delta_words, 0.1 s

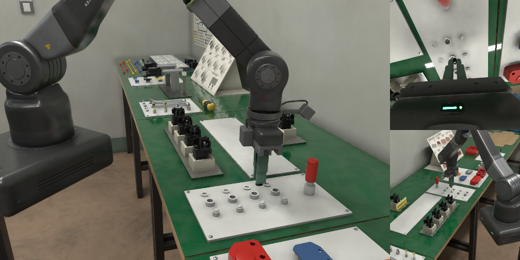R 138 348 639, 0 100 0, 12 0 -99, 8. Base. Camera 406, 0 35 94, 100 0 0

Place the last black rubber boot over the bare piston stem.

R left 31 up 15 away 42 tipaway 0 close 2 B500500500
